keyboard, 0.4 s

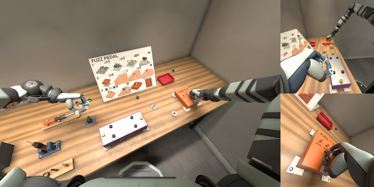R 355 600 422, 1 100 0, -9 0 100, 8, tips 12 25 91, 17 54 93, 5 38 60, -8 35 54. L -242 414 227, 51 66 -56, -75 1 -66, 0, tips 14 -34 90, 16 -42 92, 5 -37 56, -8 -35 50. Base. Head 0 52. Camera 646, 0 78 62, 100 0 0

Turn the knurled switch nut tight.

R> z4 thumb 1 -8 2 index -2 9 2
